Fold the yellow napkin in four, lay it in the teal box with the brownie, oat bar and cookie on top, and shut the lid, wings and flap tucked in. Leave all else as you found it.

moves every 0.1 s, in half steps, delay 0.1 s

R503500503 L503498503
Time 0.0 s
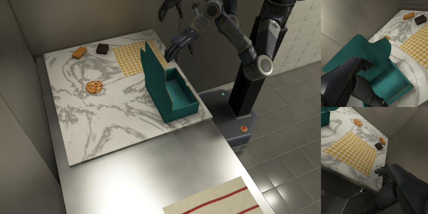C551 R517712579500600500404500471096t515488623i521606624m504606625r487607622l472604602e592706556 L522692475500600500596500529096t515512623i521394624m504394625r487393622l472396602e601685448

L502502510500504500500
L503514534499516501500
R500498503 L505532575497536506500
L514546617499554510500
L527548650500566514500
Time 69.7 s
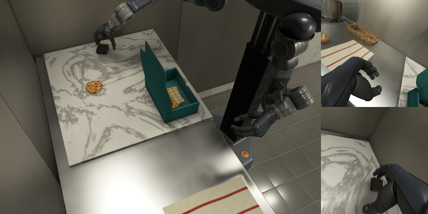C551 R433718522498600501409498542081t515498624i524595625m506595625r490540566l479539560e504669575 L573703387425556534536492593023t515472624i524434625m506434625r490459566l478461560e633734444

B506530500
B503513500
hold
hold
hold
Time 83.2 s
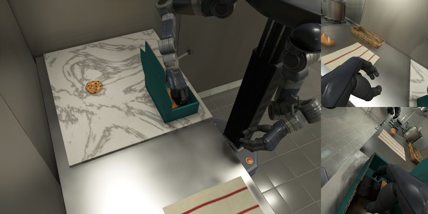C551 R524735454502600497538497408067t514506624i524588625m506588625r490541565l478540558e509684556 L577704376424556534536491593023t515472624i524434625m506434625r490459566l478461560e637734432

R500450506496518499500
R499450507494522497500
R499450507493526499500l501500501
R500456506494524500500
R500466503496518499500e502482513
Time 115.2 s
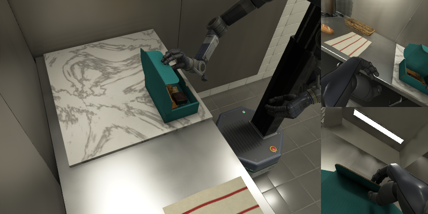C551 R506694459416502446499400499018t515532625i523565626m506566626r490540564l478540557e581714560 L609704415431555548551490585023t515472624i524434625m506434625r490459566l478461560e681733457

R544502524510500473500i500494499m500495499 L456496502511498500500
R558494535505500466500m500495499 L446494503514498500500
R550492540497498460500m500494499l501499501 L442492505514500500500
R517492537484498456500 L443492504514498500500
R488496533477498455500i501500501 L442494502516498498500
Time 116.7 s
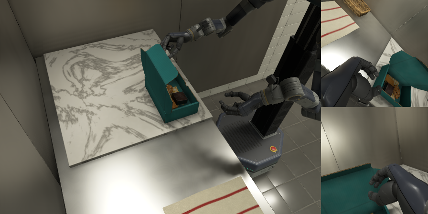C551 R508695481461550423409468526014t515532625i524561626m506561626r490540566l479539560e589720570 L564699417432534565549455575023t515472624i524434625m506434625r490459566l478461560e668721424

R481502529475498454500 L443494504514500500500
R479502530474498452500 L442494502514500500500
R481502529474496452500e476476516 L442494502516498498500
R482502530474496452500e478476514 L443492504516498498500
R482502530475498454500e480480509 L445492505514498500500
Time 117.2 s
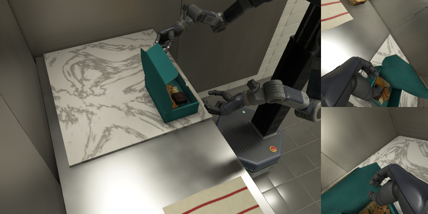C551 R503696489486540409406522524014t515532625i524561626m506561626r490540566l479539560e582714575 L545697417432524569547442566023t515472624i524434625m506434625r490459566l478461560e655713418

R483504528475498454500e482482504 L449494503514498500500
R482504527475498454500e480480503 L456496502511498500500
R485502524477498461500 L466496503508500500500
R490502519484498470500 L476496502507500498500
R496500513490498482500 L486496500
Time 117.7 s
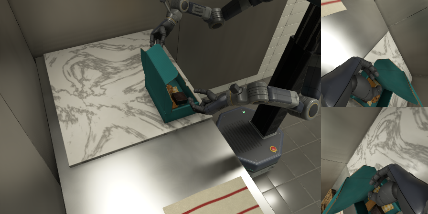C551 R498697495500522402421560514014t515532625i524561626m506561626r490540566l479539560e579710576 L533696418432517571547435560023t515472624i524434625m506434625r490459566l478461560e647709417

L496496501501498501500
hold
L504500501500500500500
R503498500500500500500
Lt503499500i500497501
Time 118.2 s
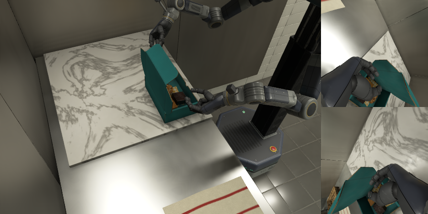C551 R498697497503518402427567510014t515532625i524561626m506561626r490540566l479539560e578709576 L531696418432516571546434559023t515472624i524434625m506434625r490459566l478461560e645708417

Lt524490499i502481501m500489503r500501504l500500501
Lt544470487i503449492m500465505r499496529l500501511
Lt547452471i502438481m499435493r494458553l493481539
Lt525443458i501446473m498429476r492405533l483439539
Lt496450461i500473481r492402501l481423516
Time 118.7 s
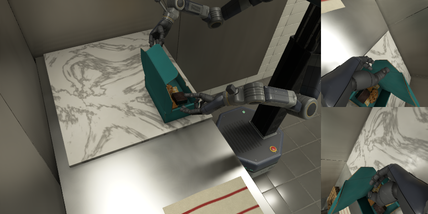C551 R498697497503517402427567510014t515532625i524561626m506561626r490540566l479539560e578709576 L531696418432516571546434559041t566436606i527377615m506383627r487440612l477455588e645708417

Lt488471476i500490491m499479483r498438478l486441491
Lt490488491i500495495m500492492l497474486
Lt494497499i500496496r501495494l501491493
Rt503501500i500504500 Ll501494494
Rt525512497i502524501m500512504r500500502l500500501 Ll500495495
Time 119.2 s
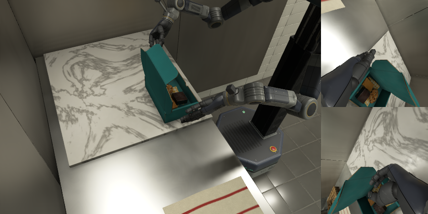C551 R498697497503518402427567510014t515532625i524561626m506561626r490540566l479539560e578709576 L531696418432516571546434559031t557397575i527357597m505347602r482356598l461381590e645708417

Rt544529486i503551494m501543504r498506531l500499511 Lt500499499
Rt546545470i502564482m499570492r494545554l493518538
Rt523553458i501554475m498573475r490594534l482559539
Rt497547461i500532477m497543478r492593503l480578515
Rt489527477i500514487m499518487r499560478l487564488 Lt501500500
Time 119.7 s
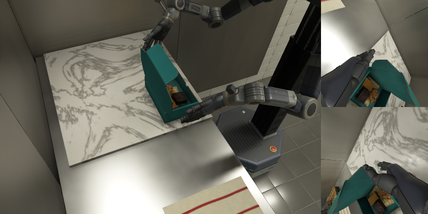C551 R498697497503517402427567510038t569584590i527634607m505640615r481607620l467574605e578709576 L531696418432516571546434559030t556396574i527356597m505347602r482355597l460377585e645708417

Rt491511491i500506493m500509491r502521484l496527486
Rt494502500i500505494r502508492l501508493
R493500496t497501500i500505494m500504495l501504496 L493498499
R476502485501502501500i500503497l501504496 L472498492499498499500t498500501e480478492
R453502474504504501500i500502497 L447500485496496499500e462464491
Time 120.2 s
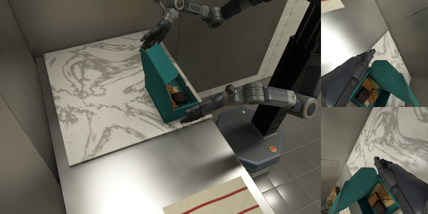C551 R496697496502518402427567510030t555603574i527644597m505653602r482645597l460621587e577709575 L529696418432516571546434559030t558397574i527356597m505347602r482355597l460377585e645708417

R432504461506506503500 L425502477496494499500e443454498
R420506456506508503500i500499501 L412504473496492499500t499499500e431444505
R417506453506510503500 L406502473494492497500e424432512
R426504450506510503500 L413500480493492499500
R444502448506508503500 L424498495493492499500t501500500
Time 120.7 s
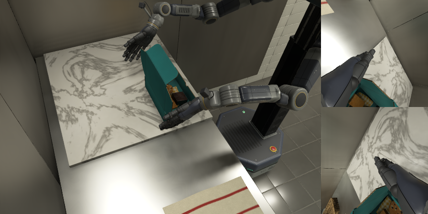C551 R475699484496522403426565518030t555604574i527644597m505654602r482645597l460623585e567696565 L506697411428521567541436564030t556396574i527356597m505347602r482355597l460377585e629694417

R464500448504508501500 L438500509494492497500t499499500
R482500452504506501500 L454498522496494499500
R500500460 L472498529497496500500t501500500
R515498473501502501500 L490498530t499500500
R524498484 L505498530500498500500
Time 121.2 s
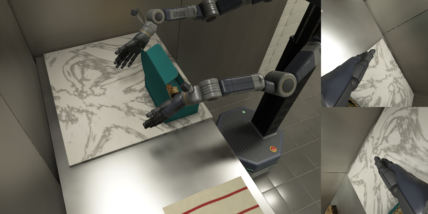C551 R468700471492526404426563523030t555604574i527644597m505654602r482645597l460623585e562684550 L492697415426524563538438568030t557396574i527356597m505347602r482355597l460377585e616683424

R531498491 L516498527
R534498497 L523500525
R537498494500502500500 L523498528500500500500
R537496491 L520498531500498500500
R538496487501504501500e506516511 L517498537499496499500
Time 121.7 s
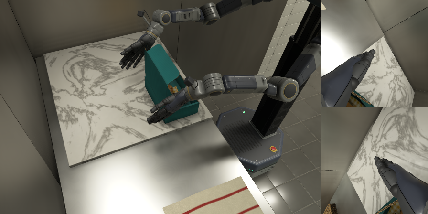C551 R475700471491526404426563524030t555604574i527644597m505654602r482645597l460623585e565690554 L497698420426525562537438569030t555396574i527356597m505347602r482355597l460377585e620689423

R537500485504506501500 L516500538497494500500e511512494
R534500485504508501500 L513502535497492500500e508512500
R530502484504508501500 L509502534496492499500e502510507
R525502480504508501500 L503504534494492497500
R522504477506508503500 L499504533494492497500
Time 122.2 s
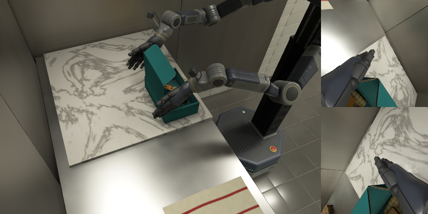C551 R484700467485530406426560531030t555604574i527644597m505654602r482645597l460623585e567695556 L500698429422529556531441574030t556396574i527356597m505347602r482355597l460377585e623693422

R518504476506508503500 L493502530496492499500
R511502474506508503500 L489502528496492499500
R507502473506508503500 L485502527496492499500
R504502476504506501500 L486502523496494499500
Lt499500500
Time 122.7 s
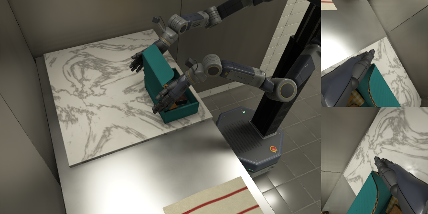C551 R485701461478535409427557539030t555604574i527644597m505654602r482645597l460623585e567695553 L497699435420533550525443578030t556396574i527356597m505347602r482355597l460377585e620692425

R506500491 L499502507
hold
Lt501500500
R508498497499500504500t501500500 L503502508500500503500t500499500
R523494500495500514500 L514502514495500514500t499499500
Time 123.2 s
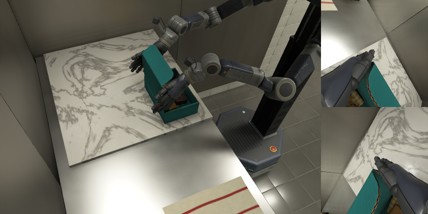C551 R485701461478535409428557539030t555604574i527644597m505654602r482645597l460623585e567694551 L497699435419533549525444579030t556396574i527356597m505347602r482355597l460377585e620692426

R537492502490500524500 L529502519489500523500t499500501
R544492504486500531500 L536506521488500530500e548558497
R547496504486500534500t500500501e540558531 L537510522488500533500t498500501e552562504
R550504509488500533500 L541516526489502531500
R552512512490500530500 L544522529489502526500t497499500
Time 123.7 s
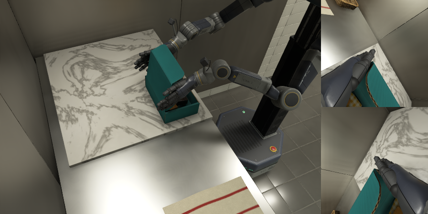C551 R495700464471516406415540534030t556604574i527644597m505654602r482645597l460623585e577710561 L506699438413516546538462585031t557397574i527356597m505347602r482355597l460377585e633708426

R552522512496498527500t501499500 L546530528486502520500
R551528511502496527500 L544536524480504514500
R543532511513494524500t501500500 L537540519473506507500t497499501
R535534509524492524500t500500501e523516522 L530542515467508499500e533516498
R527536510531490522500 L524544512466510492500
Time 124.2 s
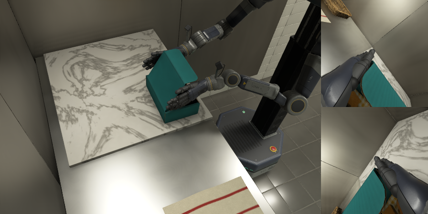C551 R505707468471513405407520531030t556604574i527644597m505654602r482645597l460623585e590721566 L517706442413515546544482588030t557396574i527356597m505347602r482355597l460377585e645719430

R523538508534490519500 L521546507467510490500
R520542508534492517500t502499500 L518548507467508488500t497500501
R519542510536492515500 L520546505467508485500
R519542510537492514500t501499500 L520542505466510486500t498500501
R521540510537492514500t500500501 L521540507466510486500t499500501
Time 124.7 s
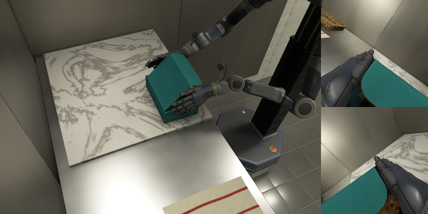C551 R510717474474536411404496526030t556604574i527644597m505654602r482645597l460623585e593722573 L524717441419537545550504587029t553395574i527356597m505347602r482355597l460377585e652719427

R521542510537492514500e497494520 L521544507464508485500t499500502e511492483
R520546511537490514500t501499501 L523548505464508485500t501501502
R519548513536490515500t502498502 L521550504464508485500t503502502
R517546511536492515500t503498502 L520550503467508485500
R514542508531494511500t505497501 L516542504472508486500t502502501
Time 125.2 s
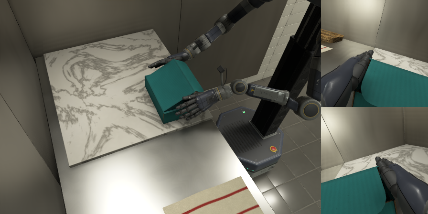C551 R513729480474558423404477516028t552605574i527644597m505654602r482645597l460623585e594722579 L530729440427559535557523579028t551394574i527356597m505347602r482355597l460377585e657719423

R511530503523494508500t505497501 L507528504479506490500t503502501
R501500490509498503500t505497501 L493496507494502497500
R493470479497500497500t505497502e469482489 L479466510507500501500t509503501e472480486
R490454473490502496500t504498502e460478486 L473452510510500504500t512505501e464476485
R490452473489502494500t505498501 L475450512510498504500e465480491
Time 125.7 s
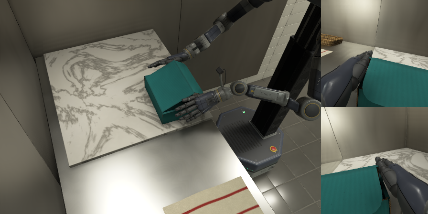C551 R512729480474562426404475513029t552605574i527644597m505654602r482645597l460623585e593721580 L529729438429562534558524577028t549394575i527356597m505347602r482355597l460377585e657717421

R491456475490502496500t507497501 L476454513510498504500t512505500e466484495
R494464477491502497500t508496501 L480460514507500504500e470486496
R503480483 L489478514501500501500e479492499
Rt508496501 L496490516t510504500e486494500
R510498490t509495501 L499496516494502500500
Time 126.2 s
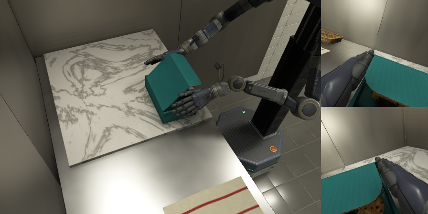C551 R508720477474555421404481518029t553605574i527644597m505654602r482645597l460623585e587717578 L525720438426555538555518581029t553395574i527356597m505347602r482355597l460377585e652713419

hold
hold
R510500490t508496501 L499500513t510505501
R504498501t509496501 L506498500
R499494516 L513496481
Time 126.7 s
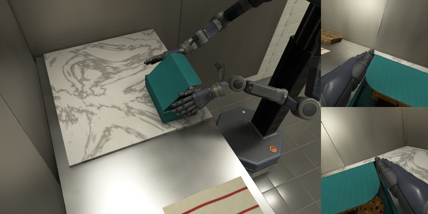C551 R508720478474555420404481518030t554604574i527644597m505654602r482645597l460623585e587717579 L525720437426555538556518581030t555396574i527356597m505347602r482355597l460377585e652713419

R495490528509498503500t506497501 L514488472493504493500t506503501
R498484537510500504500t499501500 L514482469491504486500t501500500
R508474538514498505500t495503499 L510474473487506479500t497498500
R519466535521496507500t494503499 L507470479486510472500t495497500e474408441
R527460535526494508500 L507466482485510469500t494497500e468398447
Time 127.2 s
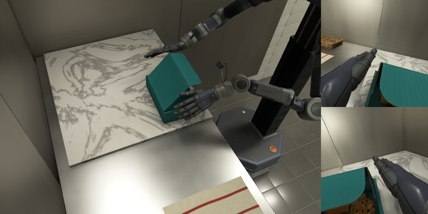C551 R509716486474561425404476514031t559602575i527644597m505654602r482645597l460623585e587715585 L528716431435566537562517577032t561399575i527356597m505347602r482355597l460377585e652705410

R532460536527492510500t498501500 L507466482485510469500e468406461
R533458538527492510500 L507466484485512469500e467414474
R532456536527494510500 L505466483487512470500e464420485
R530458535528494508500 L505468486487510470500e465426493
R532458534528492508500e476446533 L503470489487512470500t501500500
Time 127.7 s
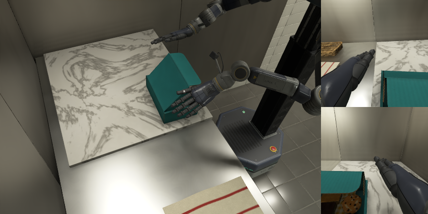C551 R517705496472576441406465501030t556604575i527644597m505654602r482645597l460623585e583706595 L530708425461586533573507568030t556396575i527356597m505347602r482355597l460377585e644680400

R534460528526492508500e478448529 L496476501487516473500
R537464519526490508500 L492484514488520475500
R544476495524486507500 L488494524490524476500
R552486470523482505500 L485498530490526479500t498499500
R556494451521480504500e460464467 L482500533491526480500
